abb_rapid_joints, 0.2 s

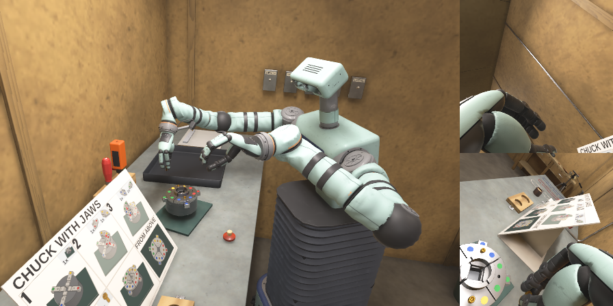R joints 90 37 -39 65 113 -96 7, 653 -68 186, 0 0 -100, 45 90 0, 3, tips 12 28 104, 19 42 106, 6 45 105. L joints 70 86 -26 125 49 -89 105, 592 320 385, 81 12 -58, -54 -25 -81, 20, tips 13 -23 105, 17 -56 105, 3 -55 105. Torso joints 159. Base. Camera 720 897 678, -27 -87 -41, -96 27 6
T_ROB_R: MoveAbsJ [90.5,37.2,-38.8,65.2,112.7,-95.9,7.2], vmax, fine, tool0;
T_ROB_R: g_MoveTo 3.2;
T_ROB_R: Set_thumb [12.2,27.9,104.1];
T_ROB_R: Set_index [19.4,42.0,105.5];
T_ROB_R: Set_middle [5.5,45.3,105.4];
T_ROB_L: MoveAbsJ [70.2,86.4,-26.0,124.7,49.5,-89.2,105.1], vmax, fine, tool0;
T_ROB_L: g_MoveTo 19.7;
T_ROB_L: Set_thumb [12.9,-23.2,105.0];
T_ROB_L: Set_index [17.2,-55.5,104.9];
T_ROB_L: Set_middle [3.0,-55.4,105.0];
Set_torso [159.1];
Set_base [0.0,0.0,0.0];

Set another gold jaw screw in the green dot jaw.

T_ROB_R: MoveAbsJ [89.8,32.4,-39.8,63.8,110.1,-93.4,4.5], vmax, fine, tool0;
T_ROB_R: g_MoveTo 0.6;
T_ROB_R: Set_thumb [12.4,29.7,103.7];
T_ROB_R: Set_index [19.6,43.2,105.2];
T_ROB_R: Set_middle [5.4,44.8,104.6];
T_ROB_L: MoveAbsJ [70.3,86.3,-26.1,124.7,49.5,-89.3,105.1], vmax, fine, tool0;
T_ROB_L: g_MoveTo 19.9;
T_ROB_L: Set_thumb [12.9,-23.3,105.0];
